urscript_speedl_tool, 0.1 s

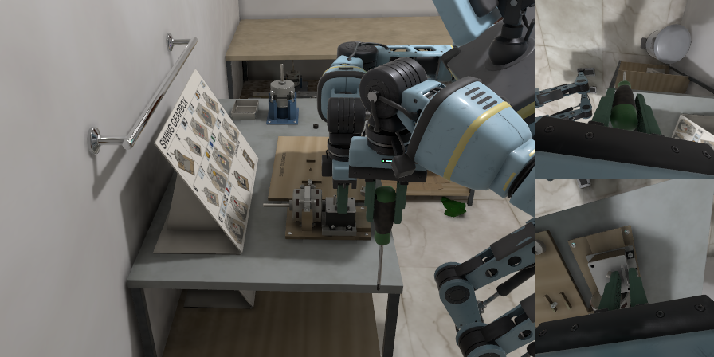R 137 644 970, 0 100 0, -7 0 -100, 14. L 165 484 701, 1 100 0, -98 1 21, 31. Base. Camera 721, -2 51 86, 100 3 0

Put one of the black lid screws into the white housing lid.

speedl(in_tool([-0.004, -0.014, -0.130, 0.00, 0.00, 0.00]), a=5) # right
rq_move(216) # right
speedl(in_tool([0.000, 0.000, 0.000, 0.00, 0.00, 0.00]), a=5) # left
rq_move(255) # left
set_base([0.000, 0.000, 0.00])
